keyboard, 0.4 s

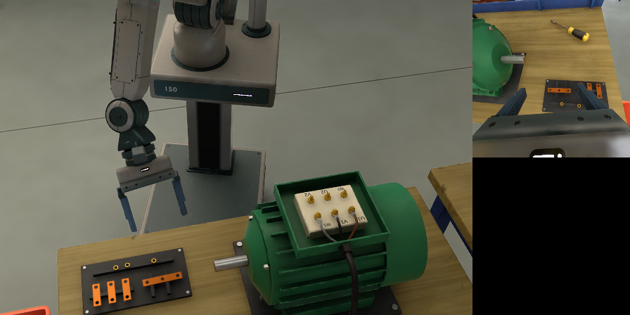R -139 945 689, 28 73 -62, -92 4 -38, 98. Camera 1128, 2 74 67, 100 -3 0

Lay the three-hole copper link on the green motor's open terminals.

> a2 f83 s34 i6 e5 j3
